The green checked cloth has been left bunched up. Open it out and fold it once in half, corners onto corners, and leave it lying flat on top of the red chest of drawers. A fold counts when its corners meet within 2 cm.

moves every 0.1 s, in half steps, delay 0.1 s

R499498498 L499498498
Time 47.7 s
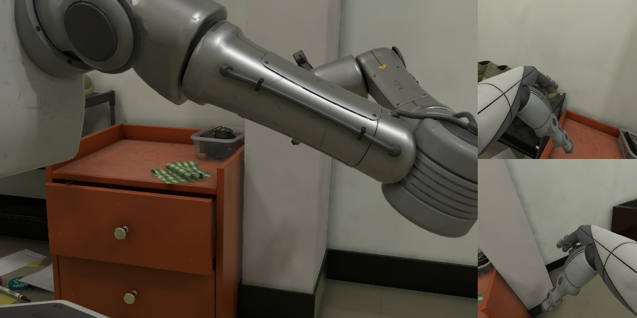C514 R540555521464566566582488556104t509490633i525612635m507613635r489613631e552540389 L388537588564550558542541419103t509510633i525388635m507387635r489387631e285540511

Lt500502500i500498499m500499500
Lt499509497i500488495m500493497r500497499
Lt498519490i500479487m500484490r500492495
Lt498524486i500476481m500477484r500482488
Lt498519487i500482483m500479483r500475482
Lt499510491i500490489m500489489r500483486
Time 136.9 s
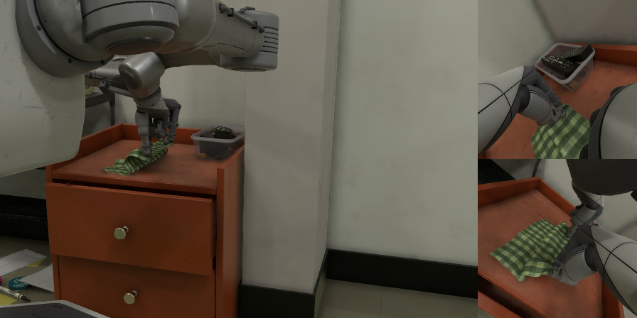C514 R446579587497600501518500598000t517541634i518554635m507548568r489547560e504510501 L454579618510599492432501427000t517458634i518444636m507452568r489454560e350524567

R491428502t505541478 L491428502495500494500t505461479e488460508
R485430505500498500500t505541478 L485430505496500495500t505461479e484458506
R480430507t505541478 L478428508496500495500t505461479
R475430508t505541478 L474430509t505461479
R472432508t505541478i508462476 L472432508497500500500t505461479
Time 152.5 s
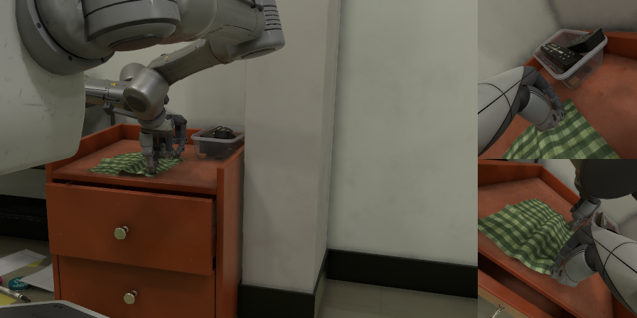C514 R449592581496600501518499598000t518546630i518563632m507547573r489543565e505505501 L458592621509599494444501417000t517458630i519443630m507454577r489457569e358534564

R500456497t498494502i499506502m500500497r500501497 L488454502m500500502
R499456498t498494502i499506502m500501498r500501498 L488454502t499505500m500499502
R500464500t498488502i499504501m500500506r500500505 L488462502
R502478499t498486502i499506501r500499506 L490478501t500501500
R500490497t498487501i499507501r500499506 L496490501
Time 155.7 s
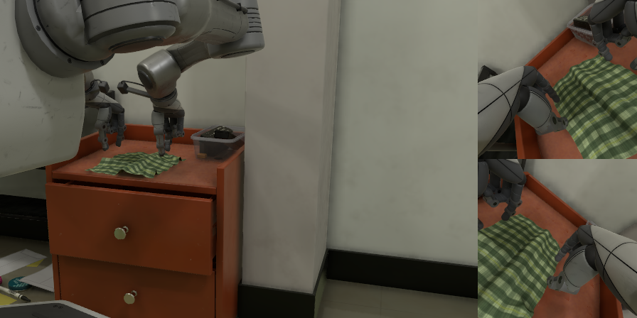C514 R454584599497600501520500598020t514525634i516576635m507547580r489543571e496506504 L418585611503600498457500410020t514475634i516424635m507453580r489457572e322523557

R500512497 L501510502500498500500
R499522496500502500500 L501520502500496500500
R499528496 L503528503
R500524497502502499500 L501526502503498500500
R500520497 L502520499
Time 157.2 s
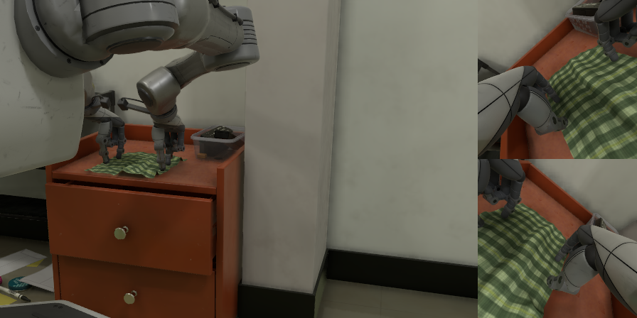C514 R454594598497600501521499598019t515526634i516576635m507547580r489543571e494512504 L417594612503600499459501409019t515474634i516424635m507453580r489457572e323529556

Rt500498501
Lt500501500
hold
Rt500501500i500499500 Lt500499500i499501500
Rt501505500i500495500 L499506498t501496500i500505500
hold
R504504499t501505500i500495500 Li500505500
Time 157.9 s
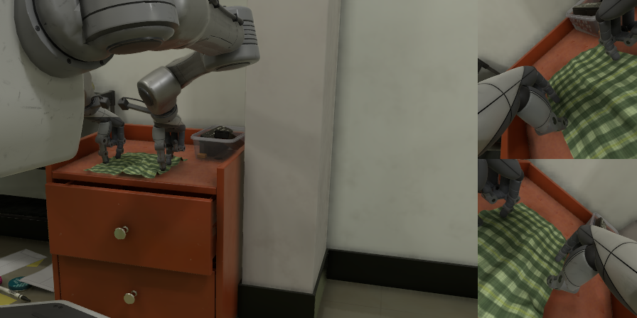C514 R454594598497600501521500598016t515528634i516574635m507547580r489543571e494512504 L417594612503600500459501409017t515473634i516425636m507453580r489457572e323529556

Rt501505500i500495500 L499508498t500497501i500506500
Ri500495500 Li500506500
Rt501504500i501494500 L497508497t501496500i501507499
Rt501504500i501494500 Lt501494500i501507500
Rt501504500i501494500
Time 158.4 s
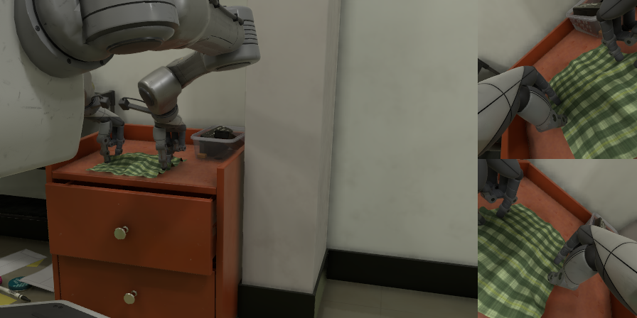C514 R455594598497600501521499598007t516534634i517568636m507547580r489543571e495512504 L417594612503600499459501409010t515469635i517433635m507453580r489457572e324529556

Rt500504500i500493500 L499506498t501494500i500505500
Rt501504500i501493499 Lt501494500i500507500
Rt501504500i501492499 Lt501495500i501507500
R499504496t501504500i501493499 L497508497t501495500i501508499
Rt500504500i500495500 Lt501495500i502509498
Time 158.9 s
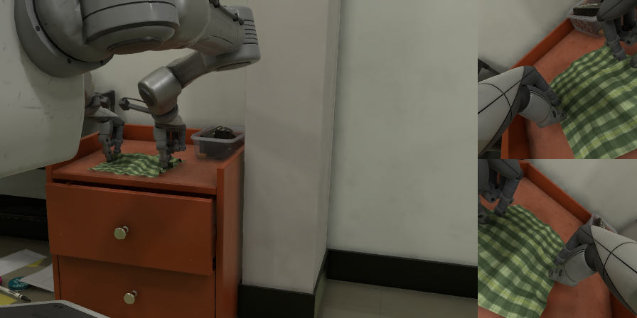C514 R455594598497600502521499598000t517541634i518559636m507547580r489543571e495512504 L417594612503600500459501409000t517460635i517439637m507453581r489457572e323529556

R500504497t501504500i501495499 Lt501495500i501508498
Rt501505500i501494499
Rt500503499i500498499 Lt502484494i503518493m500500498r500500498
Rt502517494i503482493m500500499r500500499 Lt504469486i507532484m500500496r500500497
Rt504532485i506468484m500500496r500500497 Lt506459477i509542474r500500497
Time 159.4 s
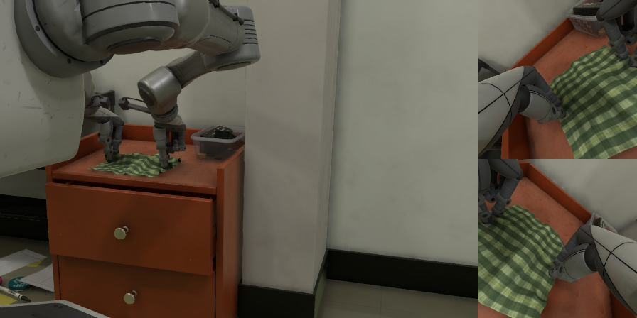C514 R455594598497600501521499598000t517542635i518557636m507547580r489543571e495512504 L417594612503600499459500409000t517458635i519443636m507452579r489457570e323529556

Rt506543477i508458474r500500497 Lt505459477i508542474m500500497r500500497
Rt506543477m500500497r500500497 L499506498t506459477m500500497r500500497
R502506499t506543477m500500497r500500497 Lt506460477m500500497r500500497
Rt506543477m500500497r500500497 L500506500t506460477m500500497r500500497
Rt506542477m500500497r500500497 Lt506460478m500500497r500499497
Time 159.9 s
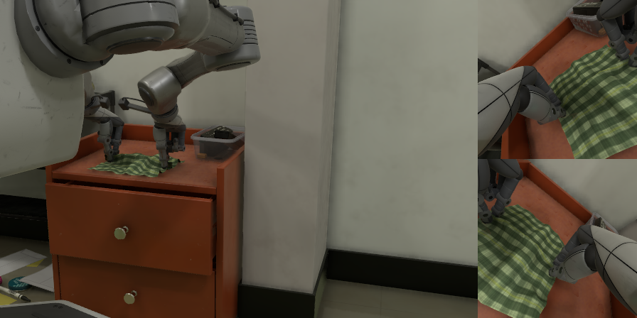C514 R455594598497600501521500598000t517543635i519556636m507547574r489544566e495512504 L417594612503600499459500409000t517457635i518444636m507452574r489457565e324529556

R501504502t506542477m500500497r500501497 Lt506460478m500500497r500499497
Rt506542477m500500497r500501497 L500508500t506460478m500500497
Rt506542477m500500497r500501497 Lt506460478m500500497r500499498
R502506499t506542477m500501497r500501498 Lt506460478m500499498
Rt506542477 L500506500t506460478m500499498r500499499
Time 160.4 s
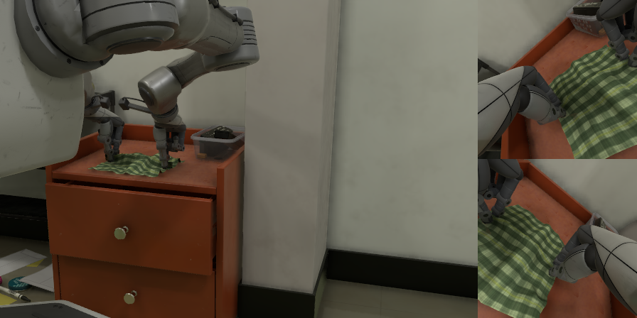C514 R455594599497600501521500598000t517543635i519556636m507547570r489545561e494512504 L417594612503600499459501409000t517457635i518444636m507452569r489455561e324529556

R503504500t506542477r499502499 Lt506460478r500498499
Rt506542477m500501499 Lt506460478
Rt506542477 Lt506460478
Rt506542477 Lt506460478
Rt506542477 Lt506460478
Rt506542477 Lt506460478
Rt506542477 Lt506460478
Rt506542477 Lt506460478
Rt506542477 Lt506460478
Rt506542477 Lt506460478
Rt506542477 Lt506460478
Rt506542477 Lt506460478
Rt506542477 Lt506460478
Rt506542477 Lt506460478
Rt506542477 Lt506460478
Rt506542477 Lt506459478
Rt506542477 Lt506459478
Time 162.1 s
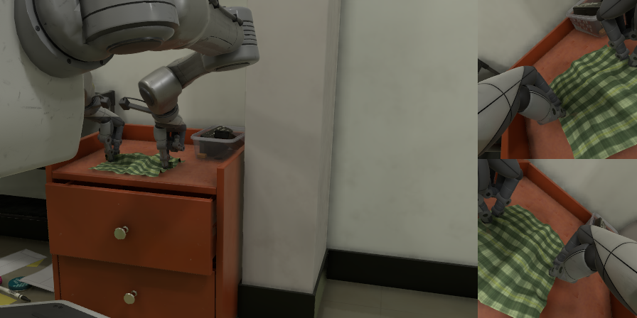C514 R455594599497600501521500598000t517543635i519556636m507549567r488547560e494512504 L417594613503600499459500409000t517458635i518444636m507451567r489453560e324529556

Rt506542477 Lt506459478
Rt506542477 Lt506459478
Rt506542477 Lt506459478
Rt506542477 Lt506459478
Rt506542477 Lt506459478
Rt506542477 Lt506459478
Rt506542477 Lt506459478
Rt506542477 Lt506459478
Rt506542477 L499508498t506459478
Rt506542477 Lt506459478
Rt506542477 Lt506459478
Rt506542477 Lt506459478
Rt506542477 Lt506459478
Rt506542477 Lt506459478
Rt506542477 Lt506459478
Rt506542477 Lt506459478
Rt506542477 Lt506459478
Rt506542477 Lt506459478
Rt506542477 Lt506459478
Rt506542477 Lt506459478
Rt506542477 Lt506459478
Rt506542477 Lt506459478
Rt506542477 Lt506459478
Rt506542477 Lt506459478
Rt506542477 Lt506459478
Rt506542477 Lt506459478
Rt506542477 Lt506459478
Rt506542477 Lt506459478
Rt506542477 Lt506459478
Rt506542477 Lt506459478
Rt506542477 Lt506459478
Rt506542477 Lt506459478
Rt506542477 Lt506459478
Rt506542477 Lt506459478
Rt506542477 Lt506459478
Rt506542477 Lt506459478
Rt506542477 L499506498t506459478
R500500500t506542477 L499504498t506459478
R500492500t506542477 L499496498t506459478
R499480498500502500500t506542477 L496484498t506459478
R499468498t506542477 L496470498t506459478
R499462498t506542477 L497460497500500500500t506459478
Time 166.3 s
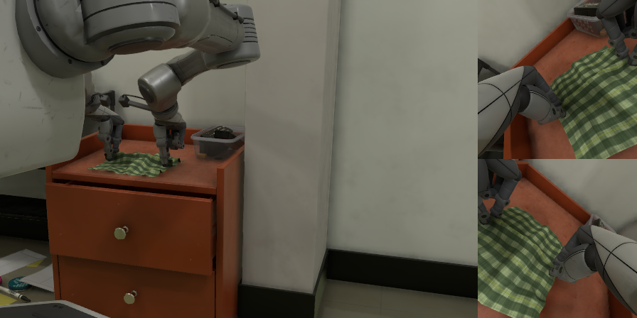C514 R455590599497600501522500597000t517543635i519556636m507549567r488547560e495509504 L417591613503600499459500409000t517458635i518444636m507451567r489453560e323527556

R498460501t506542477 L497458500500498500500t506459478
R497456505t506542477 L495454504t506459478
R498450507502500499500t506542477 L497450505502498499500t506459478
R498444510504498499500t506542477 L497444505503498497500t506459478
R499444511t506542477 L495442507504498499500t506459478
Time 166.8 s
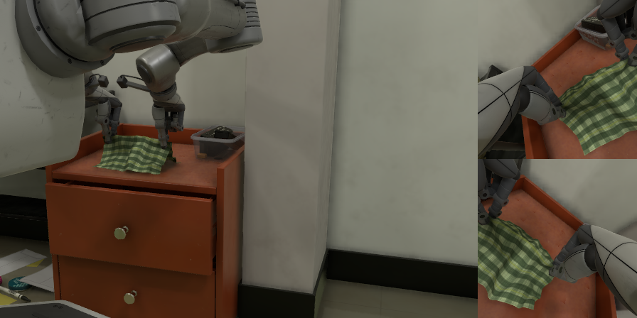C514 R454578601498600502522498598000t517543635i519556636m507549567r488547560e496502505 L416578614504600500460502408000t517458635i518444636m507451567r489453560e321520557

R498444513504498499500t506542477 L497444508504498499500t506459478
R497448515506498498500t506542477 L497448515504498499500t506459478e498476504
R500458521507498499500t506542477 L501456520506498498500t506459477e506478508
R504470533509498498500t506542477 L505470530509498498500t506459478
R509482542510498497500t506542477 L508482543512498498500t506459478
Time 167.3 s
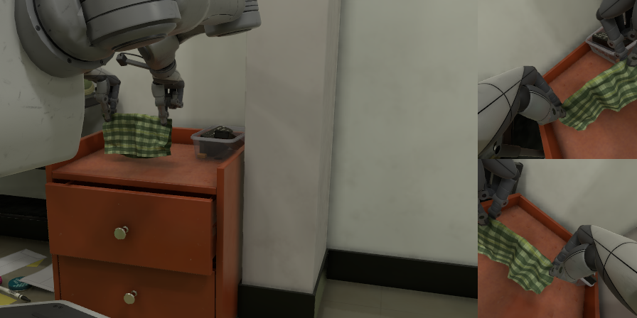C514 R454566608499600508520493598000t517543635i519556636m507549567r488547560e493497506 L416566619505600506462507408000t517458635i518444636m507451567r489453560e321514558

R510490549512500495500t506542477 L509490550512500498500t506459478
R512494551513500497500t506542477 L512490551512500495500t506459477
R510492549513500497500t506542477 L510490549512500495500t506459477
R509492545513500497500t506542477 L509492545512500495500t506459478
R509496532t506542477 L506494532509500498500t506459478
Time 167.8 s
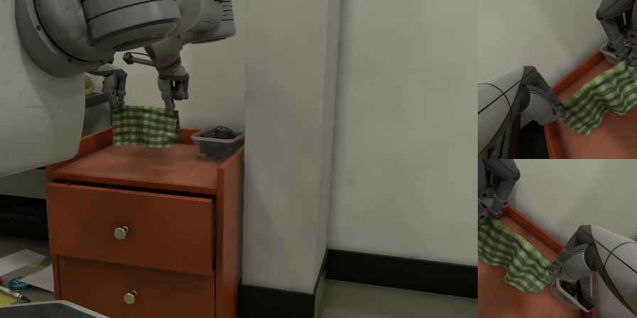C514 R457564622502598517519482597000t517543635i519556636m507549567r488547560e481502508 L419564634509598516463518409000t517458635i518444636m507451567r489453560e326518560

R506498516507500499500t506542477 L503496516506500500500t506459478
Rt506542477 L502496506504500499500t506459478
Rt506542477 Lt506459478
R500496497t506542477 Lt506459478
Rt506542477 Lt506459478
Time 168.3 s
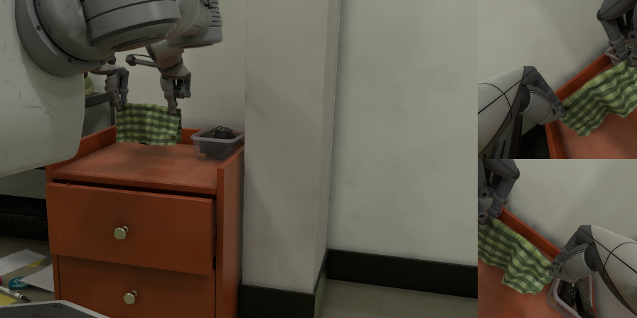C514 R458564625503598520519480596000t517543635i519556636m507549567r488547560e478503508 L419564637509598518463520409000t517458635i518444636m507451567r489453560e327518560

Rt506542477 Lt506459478
Rt506542477 Lt506459478
Rt506542477 Lt506459478i509541475
Rt506542477 Lt506459478
Rt506542477 Lt506459478
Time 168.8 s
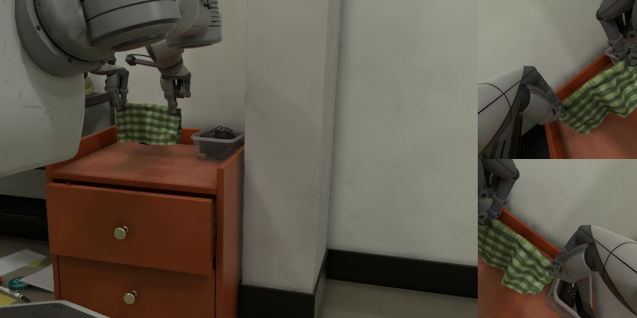C514 R457563625503598520519479596000t517543635i519556636m507549567r488547560e478503508 L419564637509598518463521409000t517458635i518444636m507451567r489453560e327519560

Rt506542477 Lt506459477
Rt506542477 Lt506459477
Rt506542477 Lt506459478
Rt506542477 Lt506459478
Rt506542477 Lt506459478
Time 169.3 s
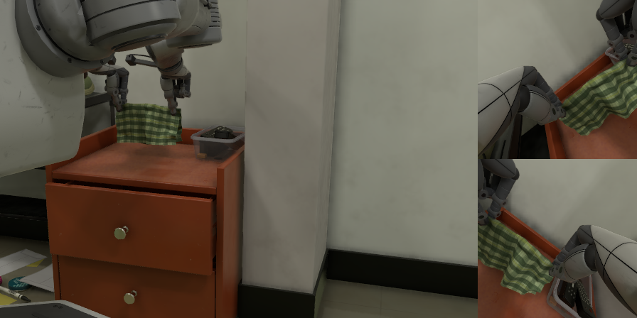C514 R457563625503598520519479596000t517543635i519556636m507549567r488547560e478503509 L419564637509598518463521409000t517458635i518444636m507451567r489453560e327519560

Rt506542477 Lt506459478
Rt506542477 Lt506459478
Rt506542477 Lt506459478
Rt506542477 Lt506459478
Rt506542477 Lt506459478
